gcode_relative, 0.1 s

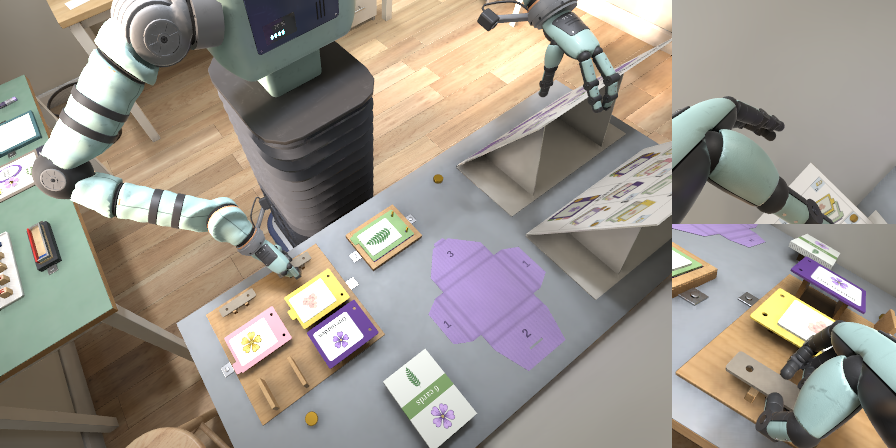R 325 -240 13, 0 35 -94, 100 0 0, 9, tips 15 23 91, 15 53 92, 5 36 56. L 525 209 390, 43 -6 -90, -89 14 -43, 81, tips 13 10 103, 18 -89 104, 3 -89 105. Base. Camera 714 -304 819, -45 22 -86, 57 82 -9

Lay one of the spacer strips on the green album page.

T1 G91 G1 X0.3 Y0.0 Z5.4 A0.0 B0.1 C0.2 S0.0
